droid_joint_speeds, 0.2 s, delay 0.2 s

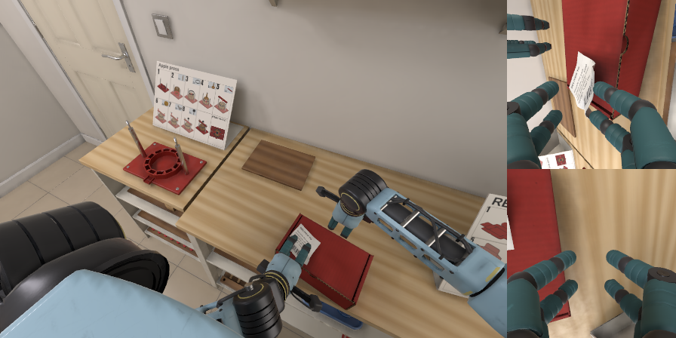R joints 65 9 -85 78 49 -80 73, 525 18 126, 31 -1 -95, 95 -3 31, 30, tips 19 -23 131, 19 23 131, -19 23 131, -19 -24 131. L joints -32 13 -42 133 -46 -63 46, 346 83 131, 77 1 -64, -64 -1 -77, 35, tips 18 9 133, 19 -42 131, -19 -42 132, -19 6 131. Torso joints 797. Base. Head 35 48. Camera 117 46 695, 55 38 -74, 57 -82 0

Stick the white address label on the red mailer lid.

[-0.01, 0.01, 0.00, 0.03, -0.01, 0.01, 0.01, 0.73, 0.000, 0.000, 0.000, 0.000, 0.000, 0.000, 0.000, 0.000, 0.000, 0.000, 0.000, 0.000, 0.27, -0.45, -0.08, -0.49, -0.24, -0.11, 0.12, 0.69, 0.000, 0.000, 0.000, 0.000, 0.000, 0.000, 0.000, 0.000, 0.000, 0.000, 0.000, 0.000, 0.000, 0.000, 0.000, 0.00, 0.00, 0.00]
